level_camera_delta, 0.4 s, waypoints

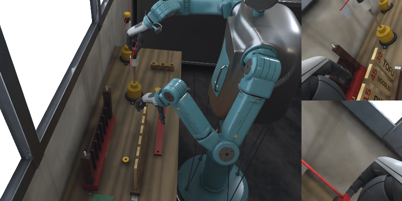R -48 755 1178, -4 100 -3, -99 -4 11, 3, tips 16 34 124, 16 60 125, 7 45 63. L 35 837 829, 0 100 0, 76 0 -65, 96, tips 15 12 123, 21 -106 124, 4 -106 125. Base. Camera 1065, 3 68 74, 100 -4 0

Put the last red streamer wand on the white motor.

R498504501500500500497t501512496i502488496m500500500 B500500500
